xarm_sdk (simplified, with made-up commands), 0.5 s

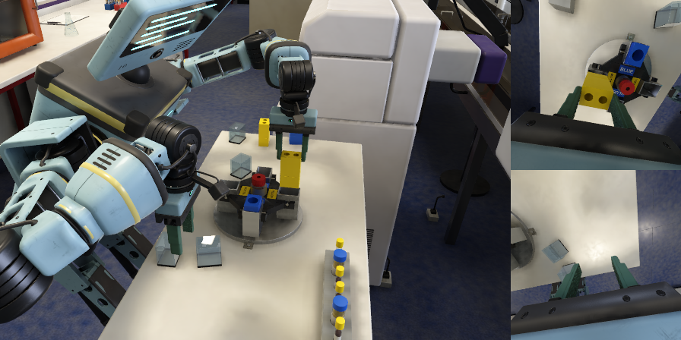R 329 -319 196, -1 1 -100, -1 -100 -1, 55. L 499 32 203, 1 0 -100, -100 0 -1, 50. Base. Camera 575 -911 727, -15 84 -52, 98 18 1
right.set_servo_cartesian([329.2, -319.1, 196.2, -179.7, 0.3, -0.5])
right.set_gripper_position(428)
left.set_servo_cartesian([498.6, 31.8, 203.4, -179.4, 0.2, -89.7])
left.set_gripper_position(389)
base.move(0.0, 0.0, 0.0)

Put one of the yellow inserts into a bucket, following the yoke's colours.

right.set_servo_cartesian([328.9, -318.7, 196.4, -179.7, 0.3, -0.5])
left.set_servo_cartesian([498.4, 32.3, 191.1, -179.5, 0.1, -89.7])
left.set_gripper_position(312)
base.move(-0.2, 0.1, 0.0)
